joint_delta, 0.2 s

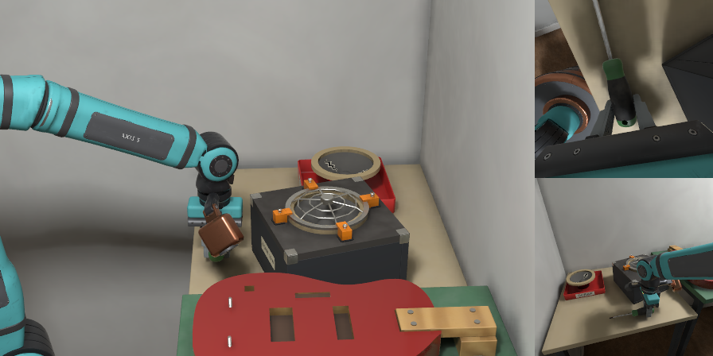R joints 13 -11 129 0 62 115, 487 -98 788, -1 0 -100, 79 -62 -1, 32. Base. Camera -357 -1456 1814, 52 72 -47, 81 -59 -2

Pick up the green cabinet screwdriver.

R539459487500595616490 B500500500
